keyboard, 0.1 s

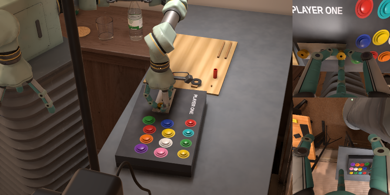R -364 748 943, 0 100 0, 67 0 74, 142, tips 0 -82 147, 71 41 147, -71 41 147. L 7 942 1165, 0 100 0, 31 0 -95, 19, tips 0 17 146, 15 -8 146, -16 -9 146. Base. Camera 1022, -3 61 79, 100 5 0

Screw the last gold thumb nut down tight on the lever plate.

L> e12 x15
